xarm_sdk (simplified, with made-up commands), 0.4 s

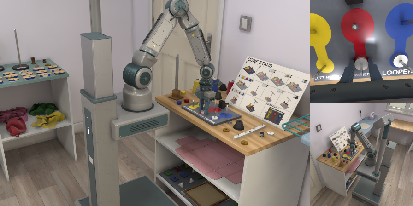R 413 -103 789, -1 1 -100, -1 -100 -1, 31. Base. Camera -706 -1329 1524, 50 77 -39, 84 -54 1
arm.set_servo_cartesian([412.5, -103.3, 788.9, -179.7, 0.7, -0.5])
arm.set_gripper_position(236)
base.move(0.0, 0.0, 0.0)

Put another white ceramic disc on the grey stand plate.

arm.set_servo_cartesian([412.4, -103.0, 787.5, -179.7, 0.6, -0.4])
arm.set_gripper_position(352)
